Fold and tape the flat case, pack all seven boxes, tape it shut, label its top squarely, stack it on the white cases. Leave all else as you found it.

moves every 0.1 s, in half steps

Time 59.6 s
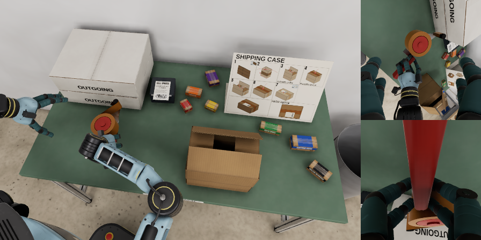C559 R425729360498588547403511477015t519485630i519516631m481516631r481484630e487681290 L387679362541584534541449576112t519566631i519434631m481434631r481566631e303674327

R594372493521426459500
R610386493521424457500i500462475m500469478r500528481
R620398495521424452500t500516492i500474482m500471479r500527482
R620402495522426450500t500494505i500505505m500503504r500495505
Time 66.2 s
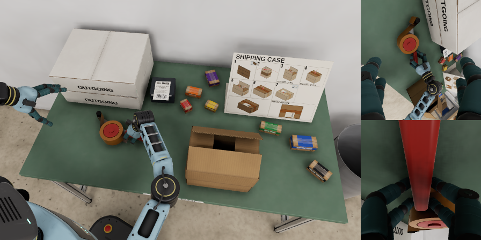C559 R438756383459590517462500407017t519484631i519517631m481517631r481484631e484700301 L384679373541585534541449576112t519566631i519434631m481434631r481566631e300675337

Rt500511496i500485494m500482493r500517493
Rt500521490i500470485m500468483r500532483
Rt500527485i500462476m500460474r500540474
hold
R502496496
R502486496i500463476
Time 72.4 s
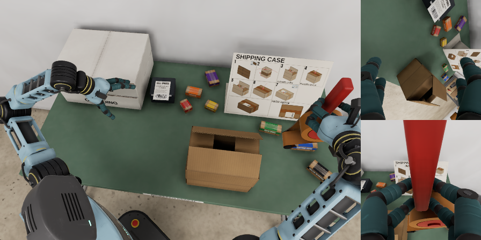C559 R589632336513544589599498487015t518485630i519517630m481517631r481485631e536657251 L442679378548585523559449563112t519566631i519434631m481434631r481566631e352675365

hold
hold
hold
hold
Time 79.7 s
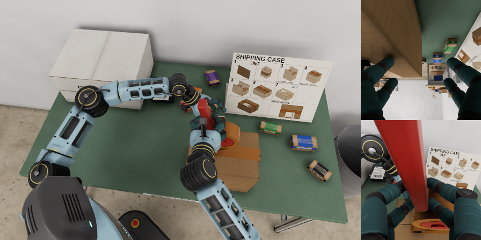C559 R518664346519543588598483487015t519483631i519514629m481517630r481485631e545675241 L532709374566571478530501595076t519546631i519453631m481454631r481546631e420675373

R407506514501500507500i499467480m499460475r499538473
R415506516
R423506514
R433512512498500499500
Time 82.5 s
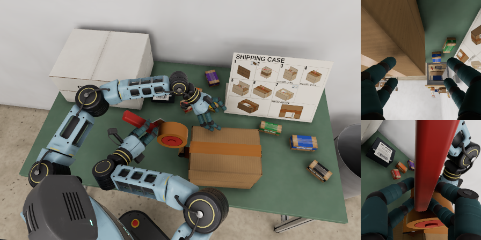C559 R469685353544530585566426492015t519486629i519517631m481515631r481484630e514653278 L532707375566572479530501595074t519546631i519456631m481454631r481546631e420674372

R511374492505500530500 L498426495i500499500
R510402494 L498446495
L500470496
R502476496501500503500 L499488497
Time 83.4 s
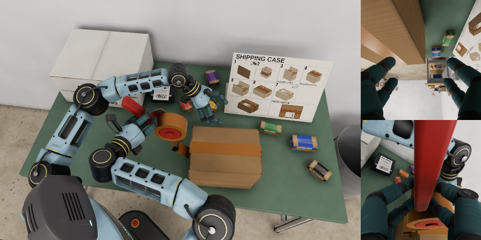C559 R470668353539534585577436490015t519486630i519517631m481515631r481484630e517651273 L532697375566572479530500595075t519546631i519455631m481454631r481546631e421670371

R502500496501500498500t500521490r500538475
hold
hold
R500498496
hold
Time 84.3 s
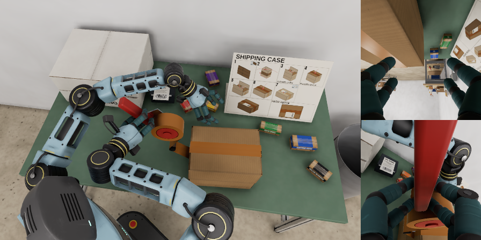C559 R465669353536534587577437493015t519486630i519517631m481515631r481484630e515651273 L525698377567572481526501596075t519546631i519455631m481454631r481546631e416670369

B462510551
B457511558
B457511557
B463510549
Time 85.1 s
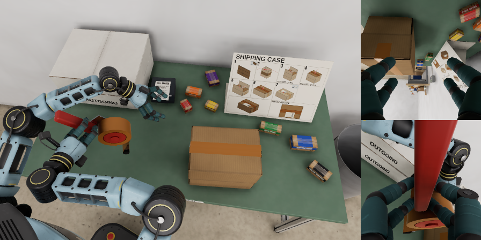C559 R424669345517534593576436509015t519486630i519517631m481515631r481484630e489651279 L478697382569572496505500600075t519546631i519455631m481454631r481546631e371670350

hold
Rt499521491i500460472m500461472r500538476
R493496492
hold
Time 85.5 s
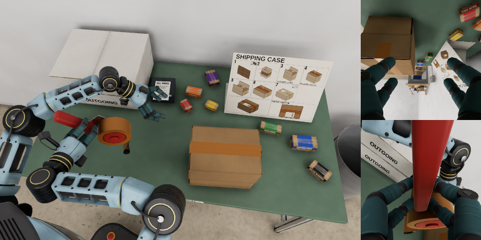C559 R423669344517533593576436509015t519485630i519517631m481515631r481484630e489651279 L477697381570572496505500600075t519546631i519455631m481454631r481546631e371670350

hold
hold
hold
hold
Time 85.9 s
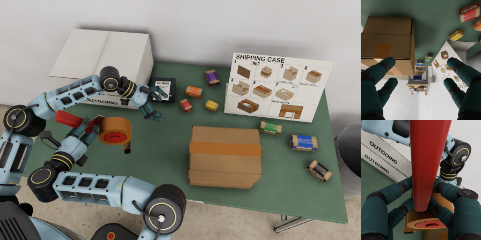C559 R424669345517534593576436509015t519485630i519516630m481515631r481484630e489651279 L477697381570572496505500600075t519546631i519455631m481454631r481546631e371670350

R496506507499508520500
R496514520499514540500
R494522528498520555500
R492524532499524563500
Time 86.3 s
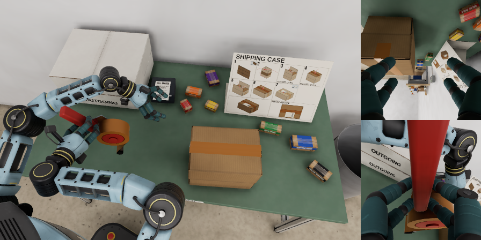C559 R423672348516538591589454504015t519485630i519516630m481515631r481484630e488654281 L477697381570572496505500600075t519546631i519455631m481454631r481546631e371670350

R491526529498526564500
R492526528498528564500
R493528526496528563500
R495530527497530562500
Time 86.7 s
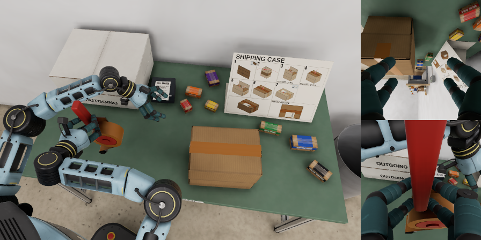C559 R422677353515546588599489489015t519485630i519516630m481515631r481484630e487660286 L477697381570572496505500600075t519546631i519455631m481454631r481546631e371670350

R494532524497530562500
R495534522497532562500
R495536518497534562500t500523489i500462473
R495538513495534561500
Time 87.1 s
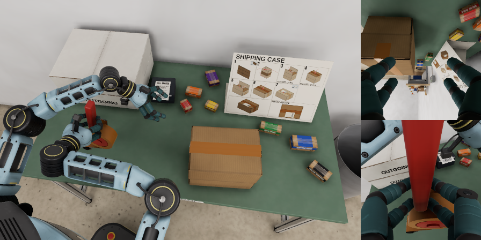C559 R421683358513553584593523471015t519484631i519516630m481515631r481484630e485667290 L477697381570572496505500600075t519546631i519455631m481454631r481546631e371670350

R496538512495536561500
R497540510493536560500
R498540508493538560500
R500540504494540558500
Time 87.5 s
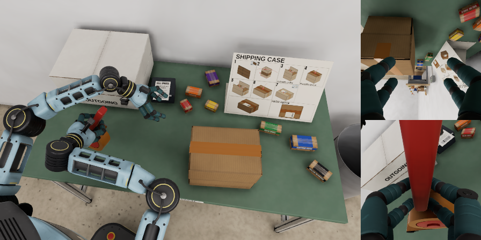C559 R420690360511560580572550452015t519484631i519516630m481515631r481484630e484675292 L477697381570572496505500600075t519546631i519455631m481454631r481546631e371670350

R499540502494540558500
R500542500492542557500
R501542498492542557500
R501542498492544557500
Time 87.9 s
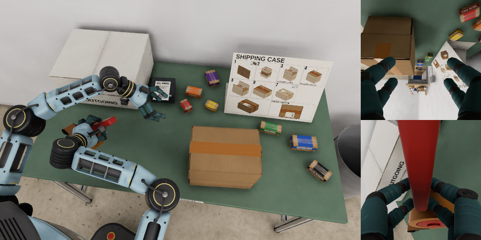C559 R420697360509566575540566437015t519484631i519515630m481515631r481484630e483683294 L477697381570572496505500600075t519546631i519455631m481454631r481546631e371670350

R500542496491546556500
R500542496492546554500
R502540496492548554500e500536500
R501540498491548552500e498534499
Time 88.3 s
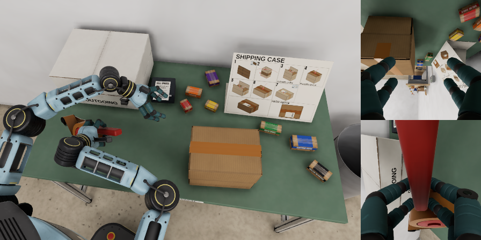C559 R420705360507572569501569428015t519484631i519515630m481516631r481484630e482690294 L477697381570572496505500600075t519546631i519455631m481454631r481546631e371670350

R501540498491548552500e496536500
R499542497489550551500e494542499
R500542496489550551500e498528499
R500540496490552549500e501520498
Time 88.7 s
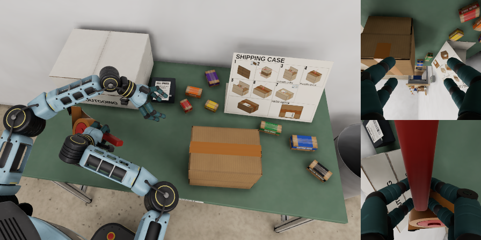C559 R420712360505578563462560429015t519484631i519515630m481516631r481484630e481696294 L477697382570572496505500600075t519546631i519455631m481454631r481546631e371670350

R502542496491552547500
R502542496489554546500
R501542498489554546500
R501540498488556544500e493532496
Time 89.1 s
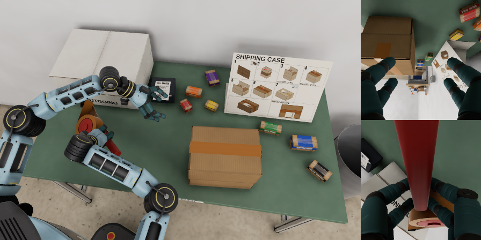C559 R420720360503583556429542443015t519484631i519515630m481515631r481484630e481700294 L477697381570572496505500600075t519546631i519455631m481454631r481546631e371670350

R501540498488556544500e497522496
R502540496489558542500e496526495
R502540496489558542500e494532494
R502542496488558539500
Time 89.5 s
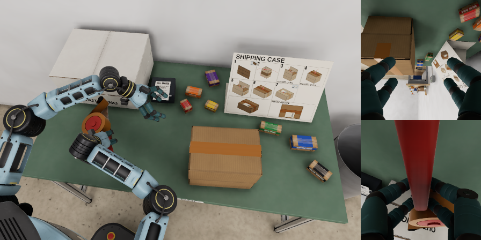C559 R420727360501587550407519468015t519484631i519515630m481515631r481484630e480705293 L477697381570572496505500600075t519546631i519455631m481454631r481546631e371670350

R501542498487558538500
R499540497488556535500
R499528497491540525500
R500512496497522514500
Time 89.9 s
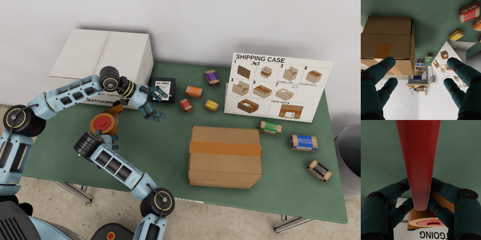C559 R420733360499590543400502494015t519484631i519515630m481515631r481484631e477710292 L477697382570572496505500600075t519546631i519455631m481454631r481546631e371670350

hold
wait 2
R501496498504500502500
Ri500463474
hold
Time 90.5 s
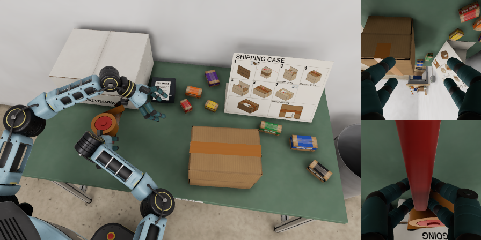C559 R420734360498590543400500496015t519484631i519515630m481515631r481484631e477711292 L477697382570572496505500600075t519546631i519455631m481454631r481546631e371670350

R500522496
R500566496
R500596496
R502600496
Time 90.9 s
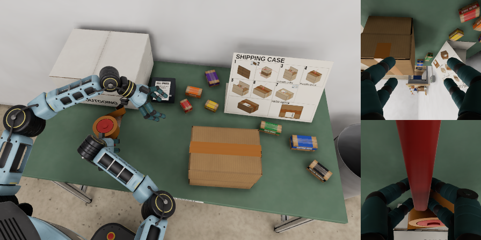C559 R420742360498590543400500497015t519484631i519515630m481515631r481484631e478715290 L477697381570572496505500600075t519546631i519455631m481454631r481546631e371670350

R502584496
R500566496
R500544496
R500524496
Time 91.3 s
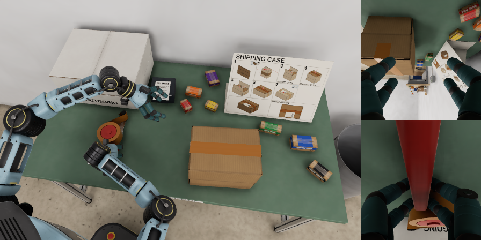C559 R420755360498590543400500496015t519484631i519515630m481515631r481484631e478720288 L477697381570572496505500600075t519546631i519455631m481454631r481546631e371670350

Rt500513495i500479490m500478489r500521490
R501504498500500500500t500501500i500500499m500500501r500499500
R501500498t500498500i500502500m500502500r500498500
Rt500496500i500504500m500504500r500496500
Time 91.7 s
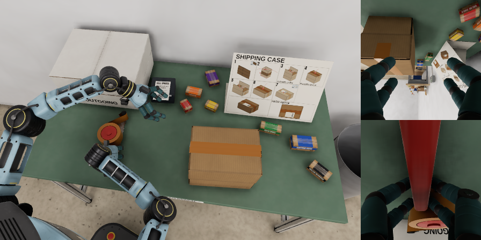C559 R420756360498590544400500496019t519483631i519518630m481518632r481482631e478721288 L477697381570572496505500600075t519546631i519455631m481454631r481546631e371670350

Rt500490500i500510500m500511499r500490500
Rt500485500i500516500m500517499r500485500
Rt500488500i500512501m500513500r500488500
Rt500494500m500507500
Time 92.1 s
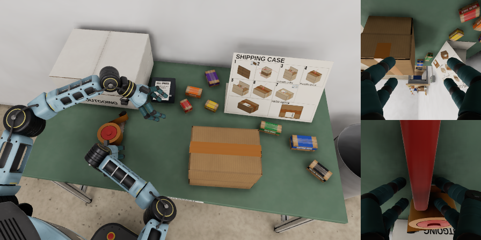C559 R420756360498590543400500496045t519469631i519530631m481531631r481470631e478721288 L477697381570572496505500600075t519546631i519455631m481454631r481546631e371670350

hold
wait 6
R501496498
hold
hold
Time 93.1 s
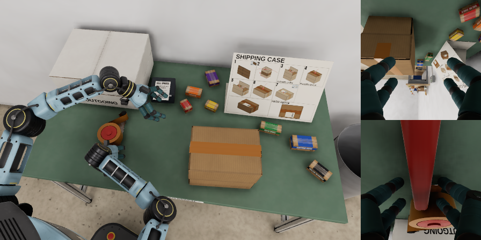C559 R420756360498590543400500496048t519468631i519532631m481532631r481468631e478721288 L477697381570572496505500600075t519546631i519455631m481454631r481546631e371670350

hold
R499448497t500505500i500495500m500495500r500505500 L453518503507510504500t500493500i500505500m500505500r500494500
R501396498501498498500 L406540511514520507500t500487500i500511500m500511500r500488500
R498356499501490498500t500505500i500495500m500495500 L369554517519528510500t500487500m500511500
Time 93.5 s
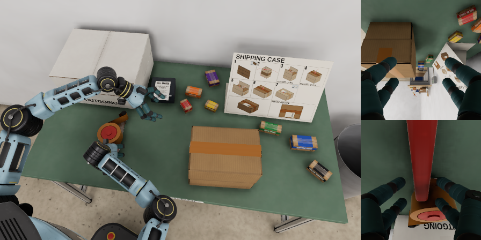C559 R420749360498590544400500496042t519471631i519530631m481530631r481470631e478718289 L472700382568573496509497600065t519540631i519459632m481458631r481541631e366671351

R498342499501480498500t500501500i500499500m500499500r500501500 L355560518522532514500t500488500i500511500m500511500r500488500
R499336497501474498500t500506499i500491498m500491498r500509499e508408527 L352564519522534514500i500512500m500512500r500488500
R502334496502470496500t500502500i500498500m500497500r500503500e508398524 L352564519522536514500t500495500i500505500m500510500r500495500
R502332496502468496500t500505499i500491498m500492498r500508499e508384520 L352564519519536515500t500496500i500506499m500505499r500495499
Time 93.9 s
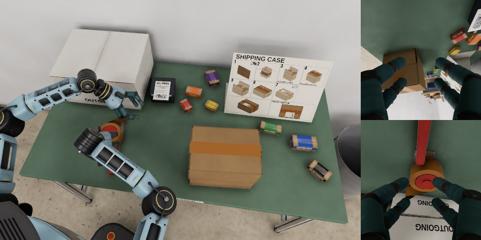C559 R420724361494590544401501484032t519476631i519524630m481524630r481476631e479705293 L448710386563578494527486595041t519529631i519471632m481471631r481529631e347676352

R505334496502468496500t500499501i500502501m500501501r500499501e504382514 L356562516518536514500i500505499m500504499r500496499
R515338492504468497500e512378504 L378552513514530512500t500492498i500513497m500511497r500487497
R535346489504468497500m500503501e523394492 L409538509511524508500t500498499i500504499m500504499r500496499
R573376482505468498500t500499500i500502500r500498500e549430481 L446524503t500501501i500499501m500499501r500501501
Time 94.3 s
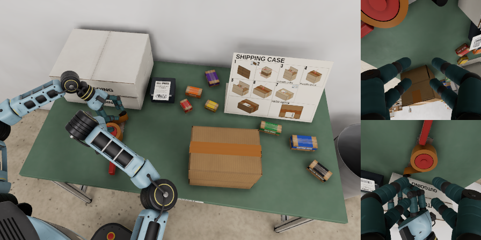C559 R422698360488589543406503467034t519475632i519525631m481524631r481476631e481686295 L427718389557582491543480588027t519522630i519479630m481479630r481521630e334680349

R611410475505468498500 Lt500503501i500495501
R640448470505468498500e601496454 L491504500
R656476467506468497500e616504439
R661492465505470496500
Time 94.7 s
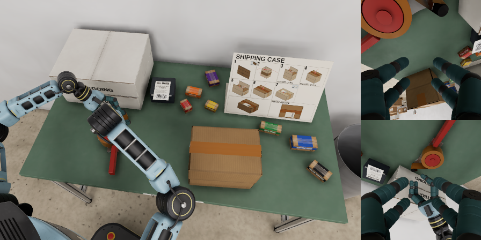C559 R442686356481588543413506450035t519475631i519526631m481525631r481475631e496682288 L424720389556583490546479586034t519525631i519475631m481475631r481525631e333681348

R662500463505470496500
R662502463505470496500
R664502464506470497500
R664504464506470497500
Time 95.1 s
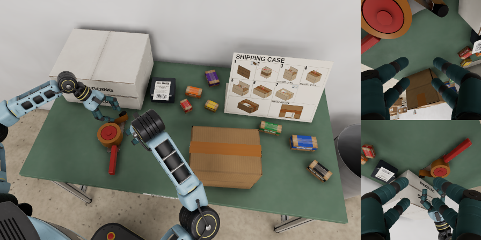C559 R467686351475587543423509436035t519475631i519526631m481525631r481475631e512686276 L424720389556583490546479586035t519525631i519474631m481475631r481525631e332681348

R665504462506470497500
R664504464508470497500
R661510465509470496500
R651532467509470496500
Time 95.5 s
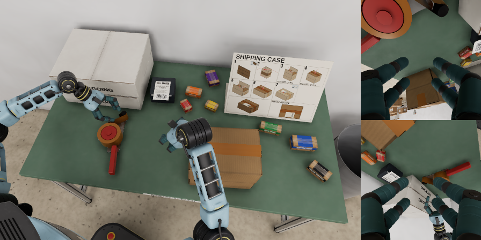C559 R494686346469585542436513425035t519475631i519526631m481525631r481475631e520689265 L424720389555583490546479586035t519525631i519474631m481475631r481525631e332681348

R633564471509470496500
R595602478511472497500
R558624485511474497500
R527600492508480497500
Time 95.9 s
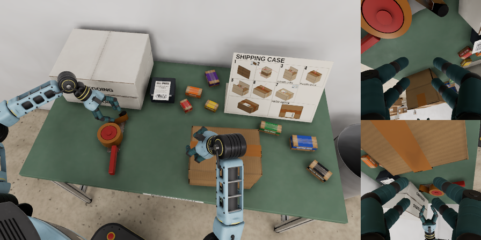C559 R511700342463583541449519416035t519475631i519526631m481525631r481475631e525696256 L424720389555583490546479586035t519525631i519474631m481475631r481525631e332681348

R510558494
R502522496501496498500
R499506497
hold
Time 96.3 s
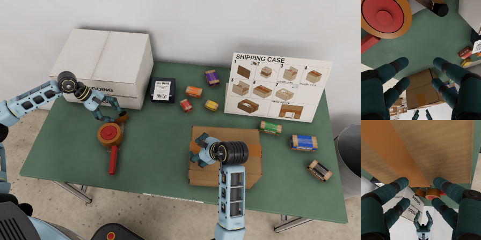C559 R513707341462583541454521414035t519475631i519526631m481525631r481475631e525700253 L424720389555583490546479586035t519525631i519474631m481475631r481525631e332681348

hold
hold
L499498497
R498488499e497494505 L499488497e504488502
R498472499e497478505 L499472497e504472502
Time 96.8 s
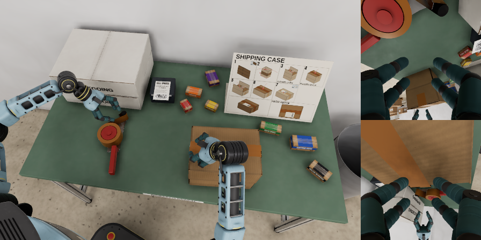C559 R513706342462583541453521414035t519475631i519526631m481525631r481475631e525699253 L424719389555583490546479586035t519525631i519474631m481475631r481525631e332680348

R499456497e497460505 L499454497e504454502
R499448497e498450504 L499446497e504448502
R499452497e499452502 L499452497e504452502
R499468497 L499468497
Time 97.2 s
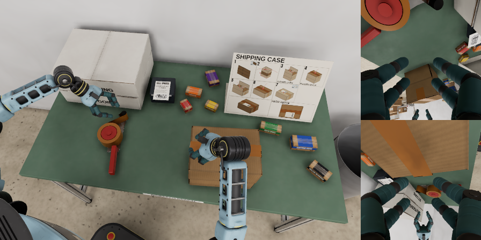C559 R513699341462583541453521414035t519475631i519526631m481525631r481475631e525692253 L424712389555583490546479586035t519525631i519474631m481475631r481525631e332673348

hold
hold
hold
hold
B500499501
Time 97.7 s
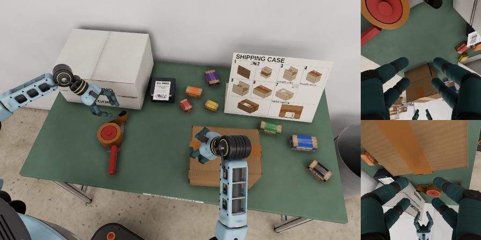C559 R513698342462583541453521414035t519475631i519526631m481525631r481475631e525691253 L424710389555583490547479586035t519525631i519474631m481475631r481525631e332671348

B500494503
B500487506
B500479509
B501471513
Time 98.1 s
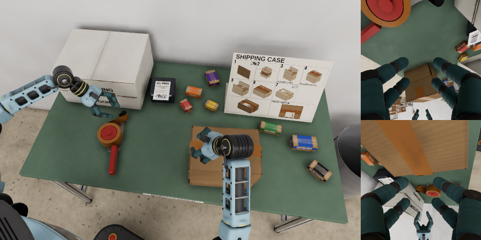C559 R515698341461583540455521413035t519475631i519526631m481525631r481475631e529690253 L426711387556582491545479587035t519525631i519474631m481475631r481525631e335671345

B501463516
B501456519
B502451522
B502446525
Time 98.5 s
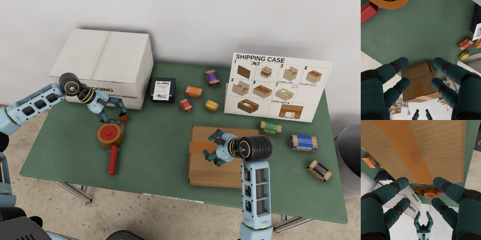C559 R526698339459583538460521411035t519475631i519526631m481525631r481475631e545691252 L435710380556583494540479589035t519525631i519474631m481475631r481525631e346671333

B502441527
B502437528
B502434530
B503432531
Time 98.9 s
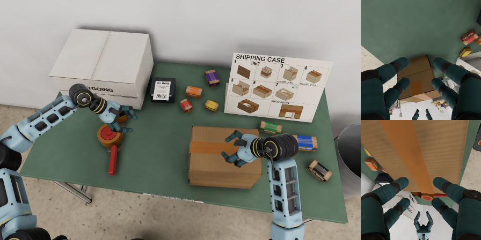C559 R542698338456583534468521408035t519475631i519526631m481525631r481475631e569690253 L447710370556583499532479592035t519525631i519474631m481475631r481525631e363671315

B503431531
B503431531
B503431531
B502433530
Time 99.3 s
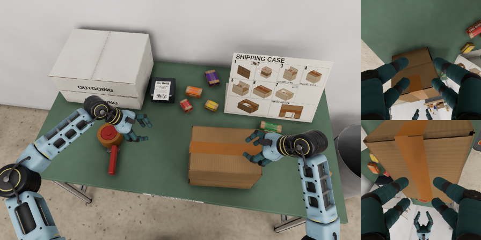C559 R560698338453583529477521405035t519475631i519526631m481525631r481475631e595690256 L463710361556583505523479595035t519525631i519474631m481475631r481525631e384671299

B502435529
B502439528
B502443526
B502448524
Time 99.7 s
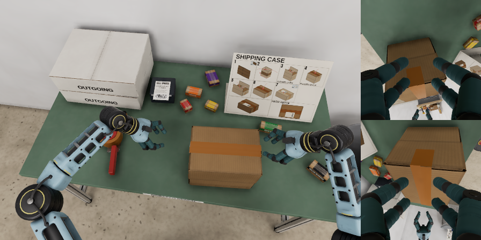C559 R576698339450583525485521403035t519475631i519526631m481525631r481475631e617690261 L477710354555583510515479597035t519525631i519474631m481475631r481525631e404671285

B502453521
B501460518
B501467515
B500474512
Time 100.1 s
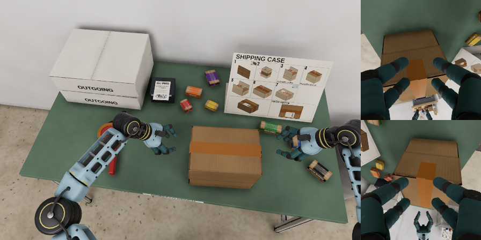C559 R587698341449583522491521403035t519475631i519526631m481525631r481475631e632690265 L487710350555583513509479597035t519525631i519474631m481475631r481525631e418671277

L494500499500500500500 B500482508
B500490505
hold
hold
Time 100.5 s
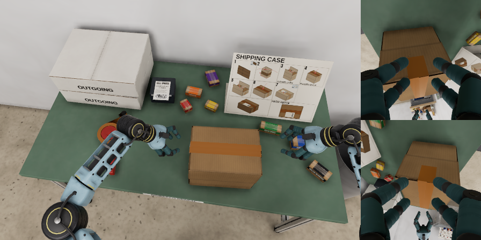C559 R590698342448583521493521402035t519475631i519526631m481525631r481475631e636690266 L489710349554583514507479598035t519525631i519474631m481475631r481525631e422671275

hold
hold
hold
hold
